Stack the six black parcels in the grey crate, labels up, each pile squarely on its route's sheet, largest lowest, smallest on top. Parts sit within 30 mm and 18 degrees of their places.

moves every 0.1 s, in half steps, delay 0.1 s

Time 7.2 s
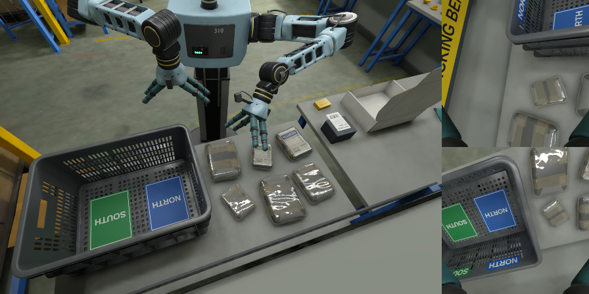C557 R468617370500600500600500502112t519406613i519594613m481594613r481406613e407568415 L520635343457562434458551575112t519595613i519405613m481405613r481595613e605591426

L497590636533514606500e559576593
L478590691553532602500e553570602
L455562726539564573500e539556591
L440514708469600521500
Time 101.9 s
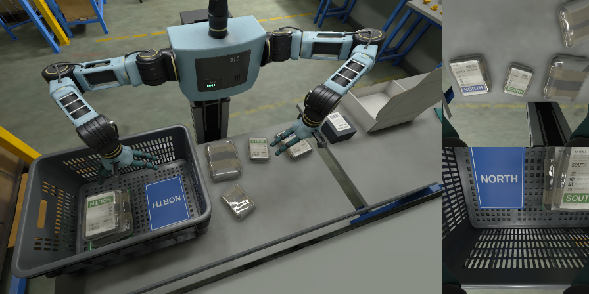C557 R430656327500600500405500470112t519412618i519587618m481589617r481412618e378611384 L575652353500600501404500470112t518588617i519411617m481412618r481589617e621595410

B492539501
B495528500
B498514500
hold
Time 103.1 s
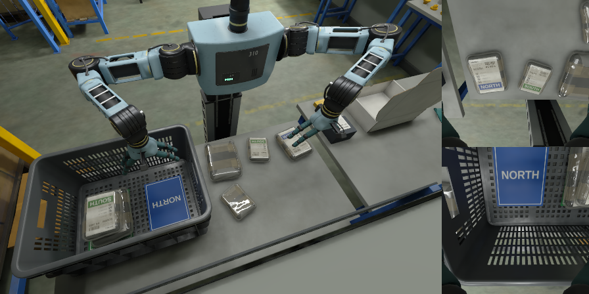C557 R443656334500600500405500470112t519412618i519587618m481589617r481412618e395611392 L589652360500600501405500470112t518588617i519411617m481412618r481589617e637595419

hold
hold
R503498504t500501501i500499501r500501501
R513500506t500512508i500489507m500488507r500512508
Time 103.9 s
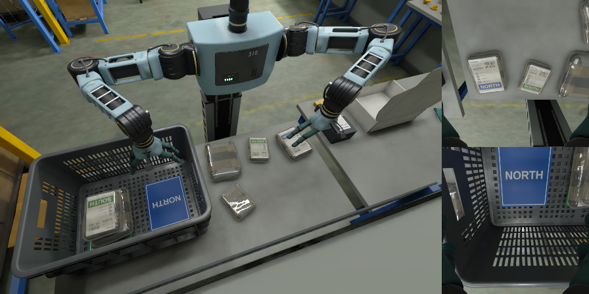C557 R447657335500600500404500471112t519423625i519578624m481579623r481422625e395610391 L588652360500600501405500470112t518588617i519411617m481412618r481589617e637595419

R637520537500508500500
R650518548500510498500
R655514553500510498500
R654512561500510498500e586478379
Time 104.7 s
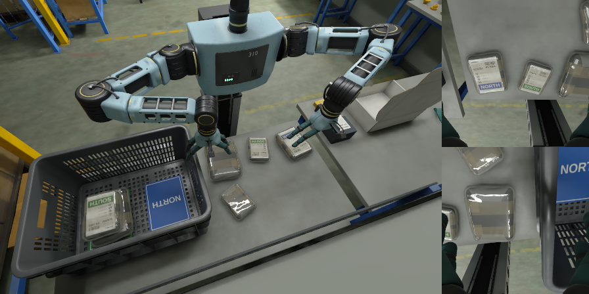C557 R495662350499600500402499481112t519424625i519576625m481576625r481424625e417605356 L589652360500600501405500470112t518588617i519411617m481412618r481589617e637595419

R634530580500508498500
R631544585502510498500e659512439
R625554587501510496500
R617568587499510496500
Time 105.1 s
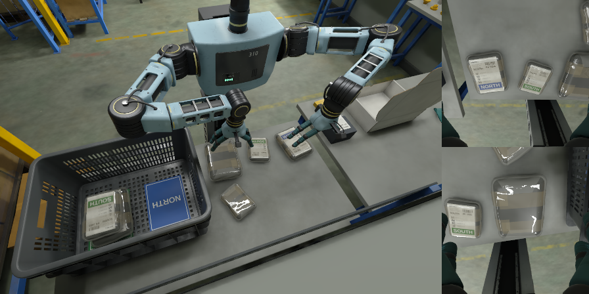C557 R517668363498600500401498486112t519424625i519576625m481576625r481424625e442605342 L589652360500600501405500470112t518588617i519411617m481412618r481589617e637595419

R609578586499510496500
R601590585500510498500
R592602582500510498500
R586612579500510498500
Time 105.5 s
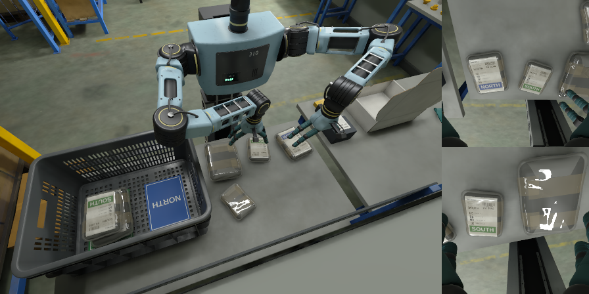C557 R535681376498600500400498492112t519424625i519576625m481576625r481424625e467611339 L589652360500600501405500470112t518588617i519411617m481412618r481589617e637595419

R578622578499510496500
R571626573499508496500
R564628568499508496500
R552618555499506496500
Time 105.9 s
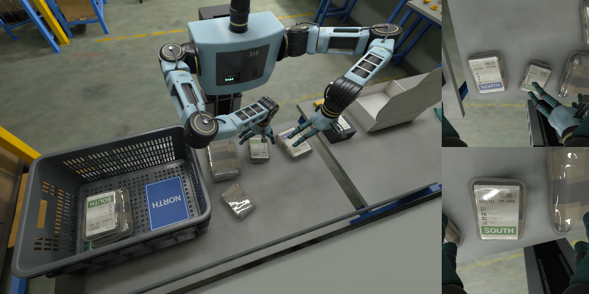C557 R548701389498600500400498497112t519424625i519576625m481576625r481424625e487624345 L589652360500600501405500470112t518588617i519411617m481412618r481589617e637595419

R540604543499506496500
R524580527
R512558514
R503534506
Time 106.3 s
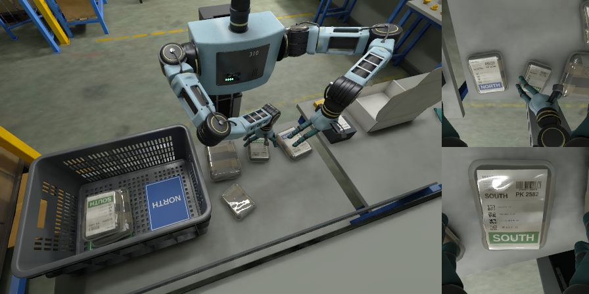C557 R555717396499600500400499500112t519424625i519576625m481576625r481424625e496634354 L589652360500600501405500470112t518588617i519411617m481412618r481589617e637595419

hold
R498504500
hold
hold
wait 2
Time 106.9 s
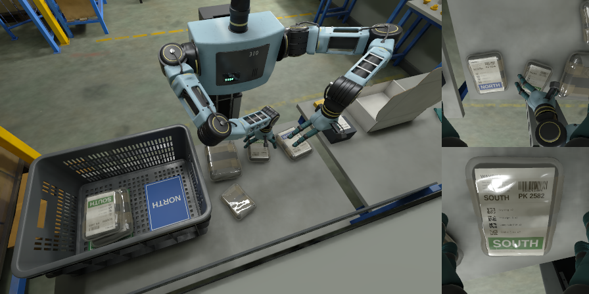C557 R555720396500600500400500500112t519424625i519576625m481576625r481424625e497637356 L589652360500600501405500470112t518588617i519411617m481412618r481589617e637595419

R496500499
hold
hold
R496500501
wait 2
R496512503
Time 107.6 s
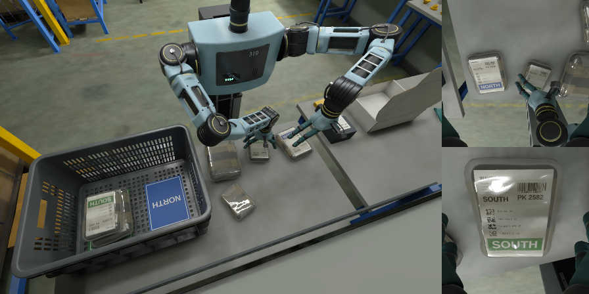C557 R555720396500600500400500500112t519424625i519576625m481576625r481424625e497637355 L589652360500600501405500470112t518588617i519411617m481412618r481589617e637595419

R494526503
R493546505
R492560503
R495556505
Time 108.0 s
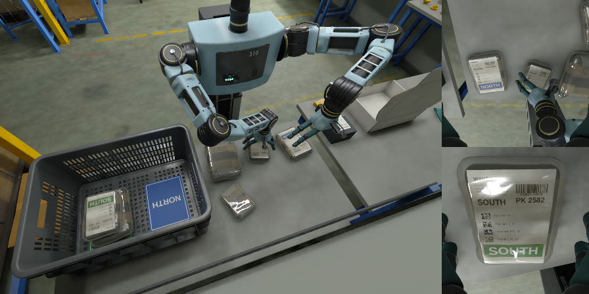C557 R555725396500600500400500500112t519424625i519576625m481576625r481424625e497638356 L589652360500600501405500470112t518588617i519411617m481412618r481589617e637595419

R494544501
R496524503e497518510
Re497512505
hold
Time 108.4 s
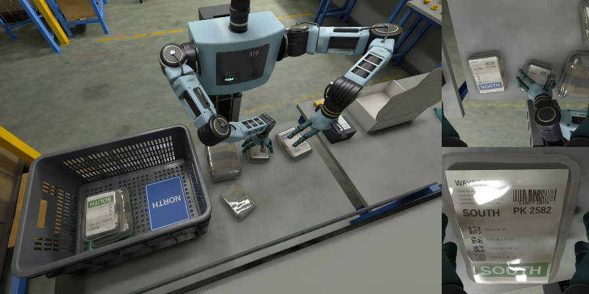C557 R554732396500600500400500500112t519424625i519576625m481576625r481424625e497642359 L589652360500600501405500470112t518588617i519411617m481412618r481589617e637595419

Rt500508504i500494504m500493504r500507504
Rt500514506i500488506m500487506r500513506
Rt500513505i500488505m500487505r500513505
Rt500497499i500488503m500489503r500511503
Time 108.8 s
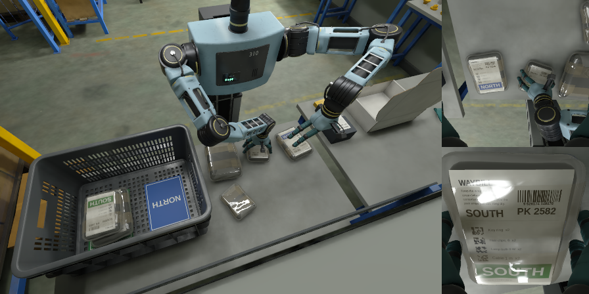C557 R554732396500600500400500500112t519433630i519569629m481568629r481432629e497643359 L589652360500600501405500470112t518588617i519411617m481412618r481589617e637595419

Rt500502500i500499500m500495501r500504501
Rt500515504i500489505m500482505r500518505
Rt500526505i500472506m500466505r500535505
Rt500531504i500457505m500453503r500547503
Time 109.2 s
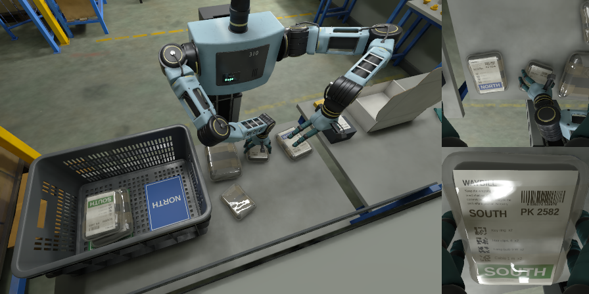C557 R554732396500600500400500500112t519437631i519566630m481565630r481436631e497643359 L589652360500600501405500470112t518588617i519411617m481412618r481589617e637595419

Rt500528504i500456505m500451503
Rm500454503r500544502
Ri500459505
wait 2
R498486500
R498468500
R498436498
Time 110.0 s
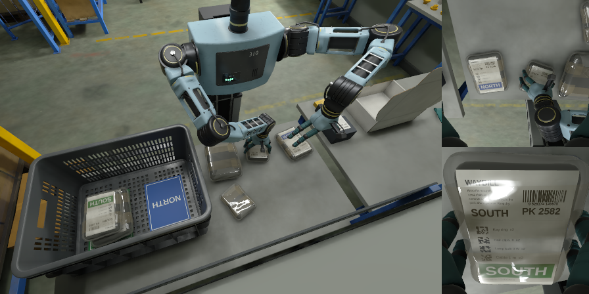C557 R554732396500600500400500500111t519439631i519566630m481565630r481438631e497643359 L589652360500600501405500470112t518588617i519411617m481412618r481589617e637595419

R494408497500498500500
R482380486
R468362476500496500500
R450358459500496500500m500453503r500543503
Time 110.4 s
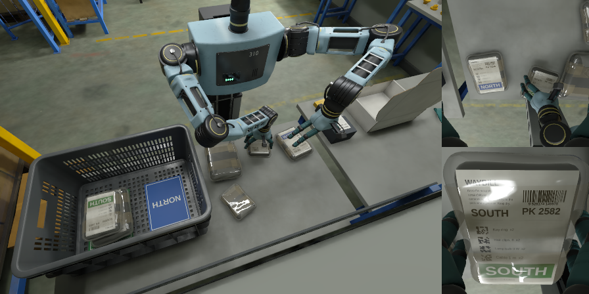C557 R553716395500600500400500500111t519439631i519566630m481565630r481438631e495637354 L589652360500600501405500470112t518588617i519411617m481412618r481589617e637595419

R433360443500494502500
R422364432500492502500
R415368427500492502500
R411374426500490502500
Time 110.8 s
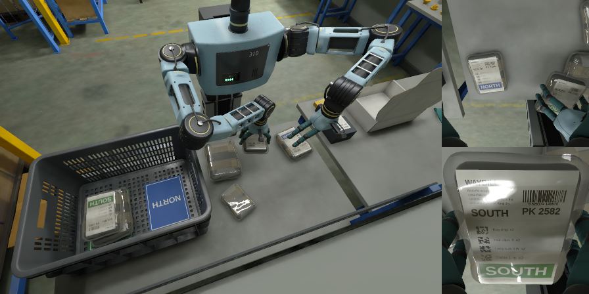C557 R542694386501600500400501496111t519439631i519566630m481565630r481438631e483624344 L589652360500600501405500470112t518588617i519411617m481412618r481589617e637595419

R409382424500492502500
R402394421500492502500
R394404418500492502500
R381416414500492502500
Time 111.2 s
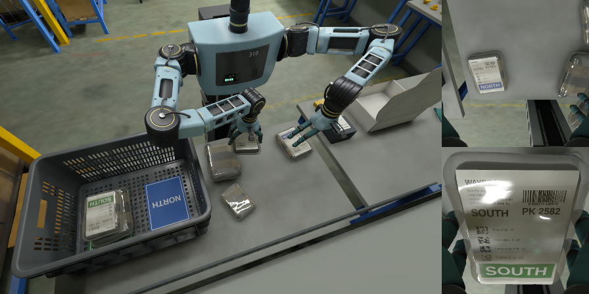C557 R528675373501600500400501492111t519439631i519566630m481565630r481438631e462612339 L589652360500600501405500470112t518588617i519411617m481412618r481589617e638595419

R374426411500492502500
R368438411500492502500
R367448414498492502500i500458505m500452503r500542503
R363462414498492502500
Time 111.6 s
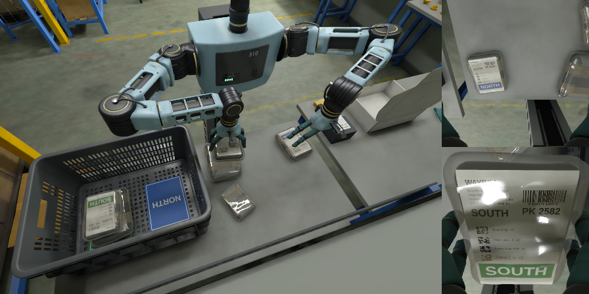C557 R507663358501600500401501487111t519439631i519566630m481565630r481438631e435606345 L589652360500600501405500470112t518588617i519411617m481412618r481589617e638595419

R357474415498492502500
R351488416500492502500
R347496418500492502500
R346502423500492502500
